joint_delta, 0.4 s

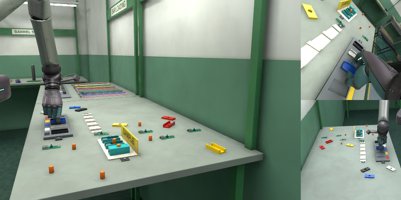R joints -61 56 21 99 141 -62 -10, 202 357 19, -9 9 -99, 42 -90 -12, 13, tips 18 27 106, 17 66 107, 6 45 63, -10 43 56, -22 42 51. Torso joints 745. Base. Camera 644 -627 302, -5 98 -19, 100 5 -1

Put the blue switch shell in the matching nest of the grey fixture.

R506504500504491519495487t499506497i501492497m500500500r500499500l500500500 B500500500
